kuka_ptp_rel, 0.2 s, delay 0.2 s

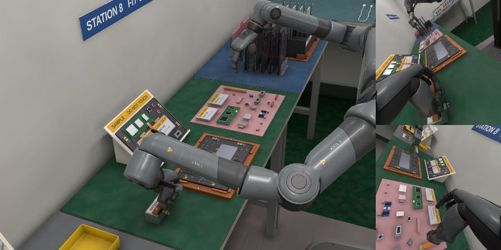R joints 18 66 -3 114 85 -77 -16, 546 -308 146, 0 0 -100, 68 74 0, 39, tips 17 8 124, 27 84 125, 6 44 75, -13 40 67. L joints 36 55 -15 71 95 -96 -78, 581 384 42, 0 -1 -100, -4 100 -1, 0, tips 16 -34 109, 25 -55 110, 6 -45 64, -14 -43 57. Torso joints 587. Base. Camera 184 1219 869, 31 -79 -53, -94 -34 -5

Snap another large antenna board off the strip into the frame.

R: PTP_REL {A1 -0.11, A2 0.03, A3 0.11, A4 0.05, A5 0.04, A6 0.01, A7 -0.03}
L: PTP_REL {A1 -0.54, A2 0.05, A3 0.35, A4 3.35, A5 0.21, A6 0.30, A7 2.91}
L: SET_thumb({thumb_x -1.5, thumb_y 7.0, thumb_z 4.9})
L: SET_index({index_x 0.0, index_y -6.0, index_z 5.9})
L: SET_middle({middle_x 0.0, middle_y 0.1, middle_z -1.7})
L: SET_ring({ring_x -0.1, ring_y 0.1, ring_z -1.0})
